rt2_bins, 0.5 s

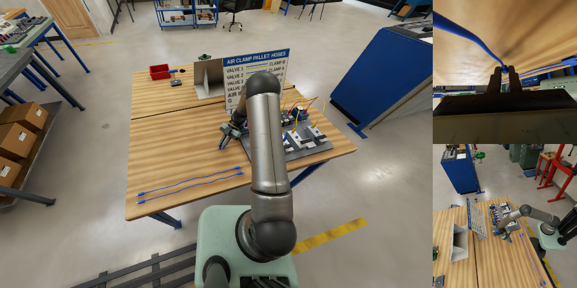R 469 121 34, -54 49 -68, -67 -74 0, 14. Base. Head 0 55. Camera 5 150 714, 58 0 -82, 0 -100 0

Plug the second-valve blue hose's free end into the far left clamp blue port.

0 122 97 181 93 89 178 255 128 128 128 128 128
